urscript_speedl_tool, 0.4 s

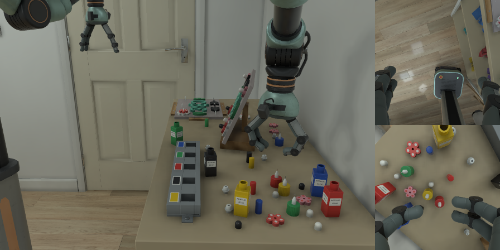R 201 311 692, 0 100 0, -80 0 61, 40, tips 0 -29 130, 12 28 131, -12 28 131. L -336 133 1264, 0 100 0, 92 0 -39, 126, tips 0 75 145, 12 -74 147, -12 -74 147. Base. Camera 420, 0 33 94, 100 0 0

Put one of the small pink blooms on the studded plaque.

speedl(in_tool([-0.009, -0.148, 0.084, 0.01, -0.01, -1.23]), a=5) # right
rq_move(174) # right
set_thumb([0.000, 0.000, 0.000]) # right
set_index([0.000, 0.000, 0.000]) # right
set_middle([0.000, 0.000, 0.000]) # right
speedl(in_tool([0.000, 0.000, 0.000, 0.00, 0.00, 0.00]), a=5) # left
rq_move(0) # left
set_thumb([0.000, 0.000, 0.000]) # left
set_index([0.000, 0.000, 0.000]) # left
set_middle([0.000, 0.000, 0.000]) # left
set_base([0.000, 0.000, 0.000])
